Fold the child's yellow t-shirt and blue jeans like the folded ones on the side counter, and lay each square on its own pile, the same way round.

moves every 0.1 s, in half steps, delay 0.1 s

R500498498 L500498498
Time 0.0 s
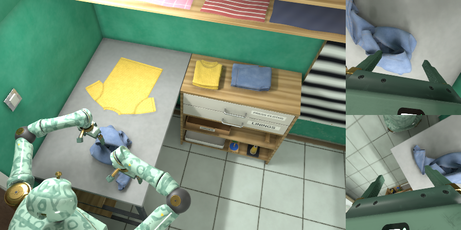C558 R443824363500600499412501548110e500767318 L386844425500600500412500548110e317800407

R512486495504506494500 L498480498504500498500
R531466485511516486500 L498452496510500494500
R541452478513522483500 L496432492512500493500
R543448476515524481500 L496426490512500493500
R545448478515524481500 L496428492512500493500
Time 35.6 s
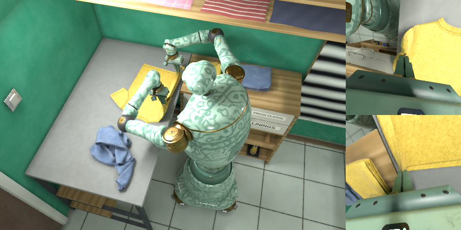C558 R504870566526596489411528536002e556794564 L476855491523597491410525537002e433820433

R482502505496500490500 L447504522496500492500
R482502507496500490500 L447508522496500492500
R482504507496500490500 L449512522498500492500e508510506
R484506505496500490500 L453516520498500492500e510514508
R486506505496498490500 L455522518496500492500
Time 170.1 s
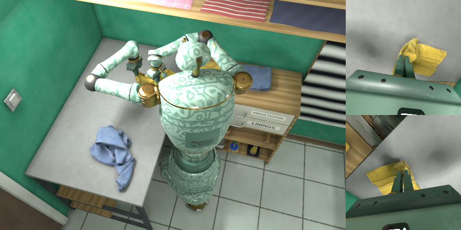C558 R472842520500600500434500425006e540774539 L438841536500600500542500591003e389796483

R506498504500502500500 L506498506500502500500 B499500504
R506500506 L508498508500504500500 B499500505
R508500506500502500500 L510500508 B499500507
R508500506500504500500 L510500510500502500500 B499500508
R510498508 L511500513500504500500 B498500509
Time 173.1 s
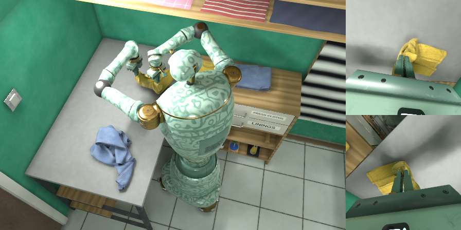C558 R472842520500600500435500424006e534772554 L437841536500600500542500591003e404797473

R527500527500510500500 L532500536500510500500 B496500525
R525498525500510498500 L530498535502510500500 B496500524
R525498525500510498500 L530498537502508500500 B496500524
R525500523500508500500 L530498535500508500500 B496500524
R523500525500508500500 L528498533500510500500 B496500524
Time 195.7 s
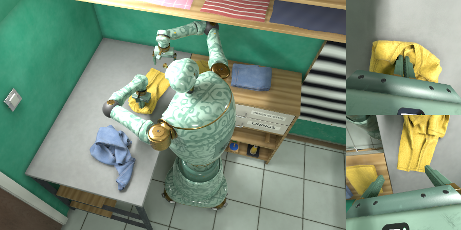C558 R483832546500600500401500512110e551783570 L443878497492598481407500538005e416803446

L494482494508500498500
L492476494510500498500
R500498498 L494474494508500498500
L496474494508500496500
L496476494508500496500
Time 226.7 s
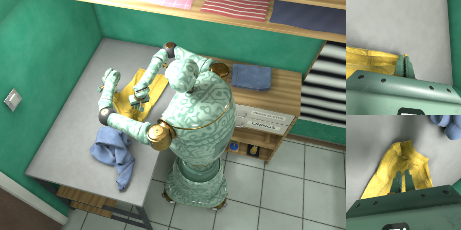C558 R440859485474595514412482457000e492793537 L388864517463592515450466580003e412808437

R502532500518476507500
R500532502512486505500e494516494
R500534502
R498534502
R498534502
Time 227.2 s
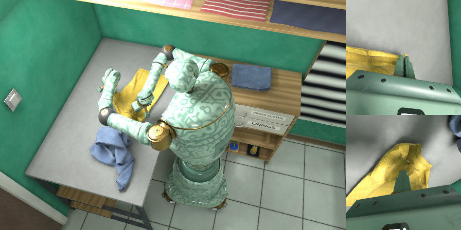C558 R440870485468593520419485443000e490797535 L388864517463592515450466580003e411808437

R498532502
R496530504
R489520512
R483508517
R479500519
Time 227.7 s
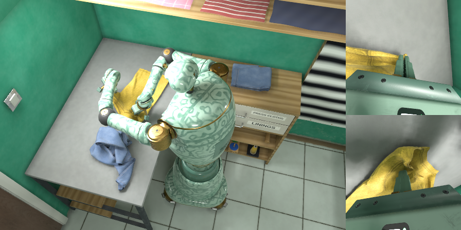C558 R438876487468593520419485443000e490801535 L388864517463592515450466580003e411808437

R477498519
R479500519
R479500519
R479500521
R479500521
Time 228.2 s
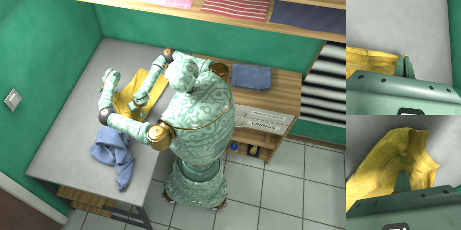C558 R432877493468593520419485443000e491801536 L388864517463592515450466580003e411808437

R479500519
R479500521
R479500521
R479500519
R479500519
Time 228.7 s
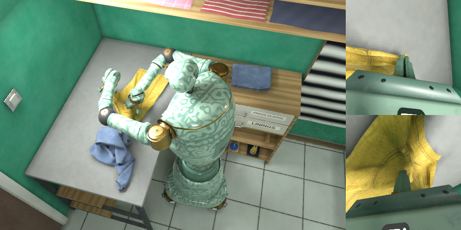C558 R426877499468593520419485443000e491802536 L388864517463592515450466580003e411808437

R479500519
R479500521
R479498521e502510500
R479498521
R481496519
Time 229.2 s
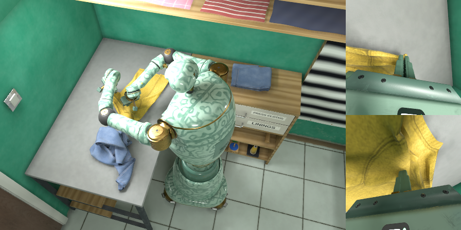C558 R420877504468593520419485443000e491804536 L388864517463592515450466580003e412808437

R489480514
R498462508
R502452506
R508452504498502500511
R524456503492512498500
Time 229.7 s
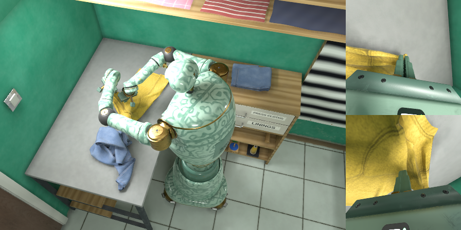C558 R418869507468593520419484443000e492798538 L388864517463592515450466580003e412808437

R540460502486522495512
R548464498482528495500
R548464498482528493511
R548464500482528493500
R548464500482528493512
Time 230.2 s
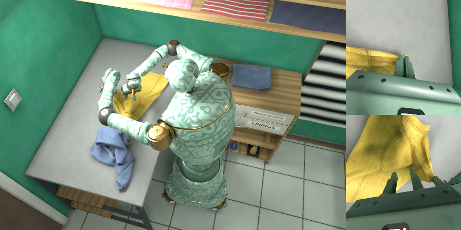C558 R429859508475596513408481464034e499793546 L388864517463592515450466580003e412808437

R546464500482530493500
R546464498482530493511
R548464498482528495500
R548464498482528495511
R548464498482528493500
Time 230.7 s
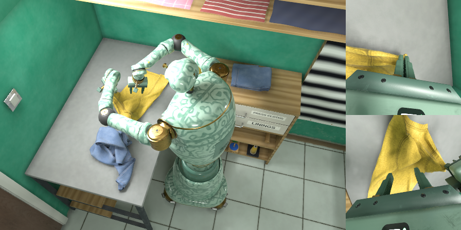C558 R442849507482598503402482494068e507790554 L388864517463592515450466580003e412808437

R546464498482528493512
R546464498482528493500e533508524
R544466498482526493500
R526480499490516496500
R508492498
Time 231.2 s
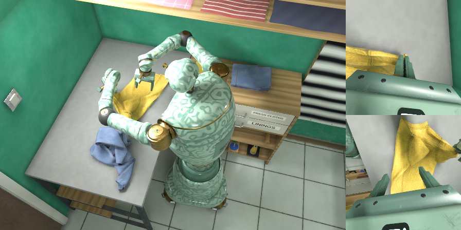C558 R453840507486599491403489521080e515791559 L388864517463592515450466580003e412808437

R500498498500500500500
hold
hold
hold
R502494538502506496507
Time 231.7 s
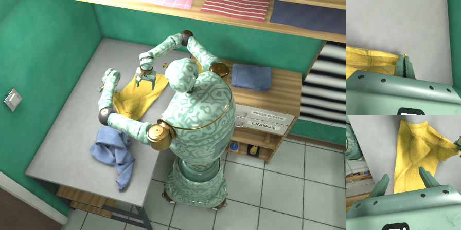C558 R454839507487599491403489522080e515791559 L388864517463592515450466580003e412808437

R506490576504514492515
R508488592504516490500
R508488590504516490507
R506488586504516490500
R506486588506516492508
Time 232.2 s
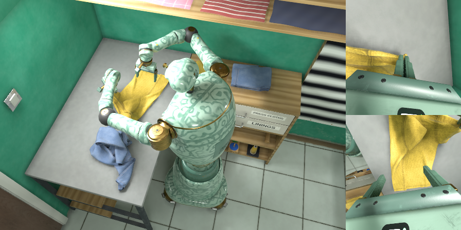C558 R455837528493600495406495534102e524786563 L388864517463592515450466580003e412808437

R508486588506516492500
R506488582506514492500
R504494550504508494500
R501496518
hold
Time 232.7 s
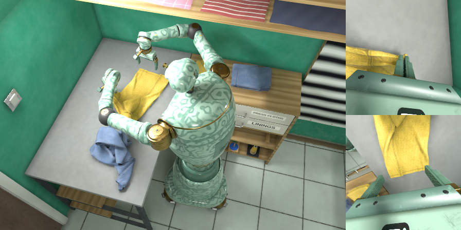C558 R456835547499600499410500544110e527783564 L388864517463592515450466580003e412808437

hold
R489528522500500500484
R478554547500500500468
R473566557
R471566557502500500484
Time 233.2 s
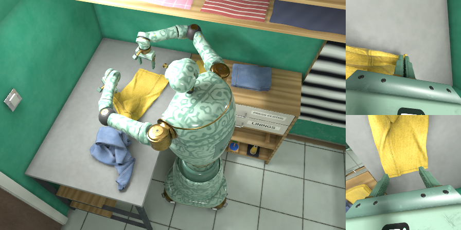C558 R453842553500600499410500544078e524787564 L388864517463592515450466580003e412808437

R471564555502500500500
R473566555502500500484
R473566555
R471566557500500502484
R471564555
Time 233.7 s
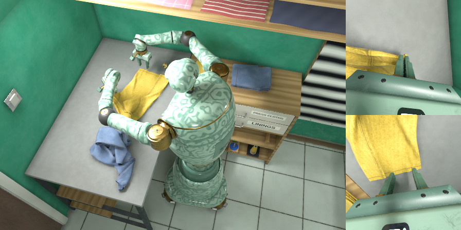C558 R446860569501600499410501544033e516797560 L388864517463592515450466580003e412808437

R476562551502500500500
R485538531
R493512512
hold
hold
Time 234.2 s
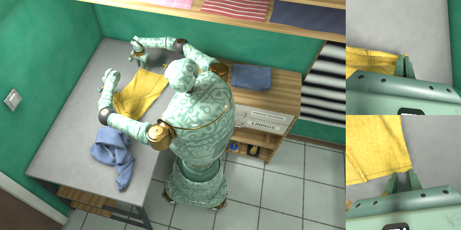C558 R442870577501600500410501544030e509803555 L388864517463592515450466580003e412808437

hold
R500502498
R500514498
R500528498
R498534498
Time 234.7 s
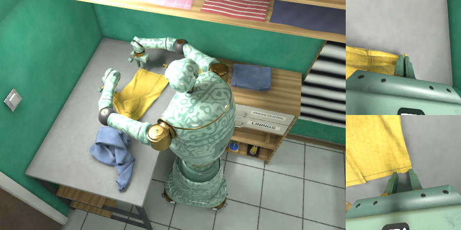C558 R441874577500600500410500544030e508805554 L388864517463592515450466580003e412808437

R498530500
R500518500
hold
hold
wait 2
R502500498
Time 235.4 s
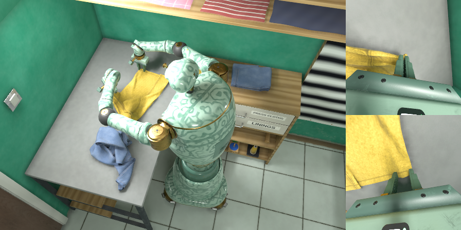C558 R441878577500600500410500544030e507807553 L388864517463592515450466580003e412808437

R502502498
R500504500
R500506500
R500506498
R502506498
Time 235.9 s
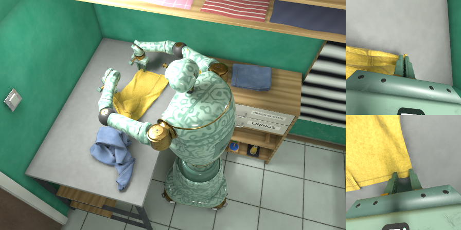C558 R441879577500600500410500544030e507808552 L388864517463592515450466580003e412808437

R502506498500500500496
hold
R500506498500500500496
R500506500
R500506500500500500495
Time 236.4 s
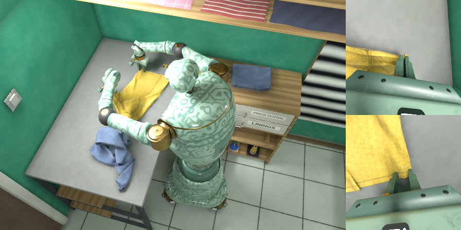C558 R441880577500600500410500544027e507808552 L388864517463592515450466580003e412808437

hold
hold
hold
R500504500500500500496
hold
R502506498500500500495
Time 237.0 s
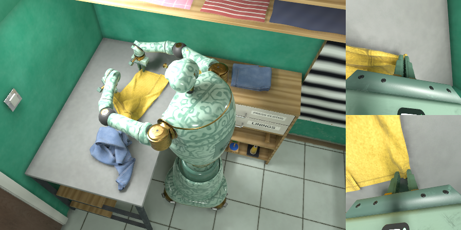C558 R441879577501600501410500544019e507808552 L388864517463592515450466580003e412808437

hold
R502506500498500500496
hold
hold
hold
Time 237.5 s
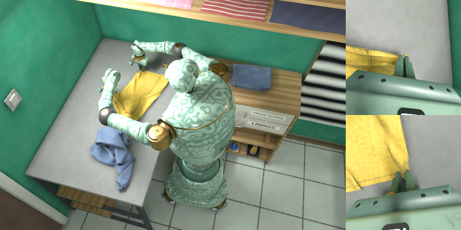C558 R441879577501600500410501544012e506808552 L388864517463592515450466580003e412808437

R502506500500500500494
R502506500500500500494
hold
R502506498500500500500
hold
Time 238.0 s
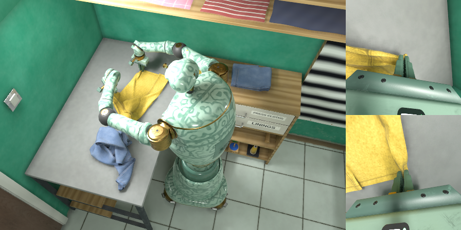C558 R441879577500600500410500543006e507808552 L388864517463592515450466580003e412808437

R502506500500500500490
hold
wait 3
R500504504502500502500 L498502500504502496500
R498500508504502506500 L494504502510504492500
R498498510504502508500 L494504502512504491500
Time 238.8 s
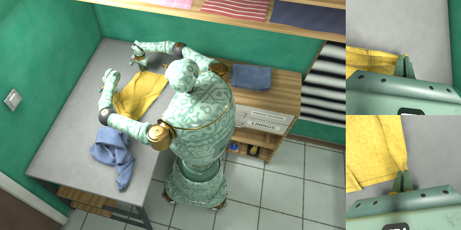C558 R441879578499600501410498543005e508808553 L387864517465592518450465579003e411809435

R498498510504500508500 L494502500512504491500
R498496510504500508500 L496502500512504491500
R498494510504502510500 L494502500512504491500
R498494510504502510500 L494502502512504491500
R498494508504502508500 L494500500510504490500
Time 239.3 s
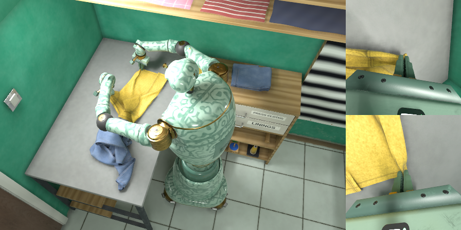C558 R440878580490599504411489544005e513808557 L385865518474592530450461577003e409812429

R500488504504500508500 L500488498508496496500
R502484500506500508500 L504478496506486500500
R506482498506500508500 L510472494504482502500
R508482496504502508500 L516472491504482504500
R510482496504502508500 L521474487504482504500
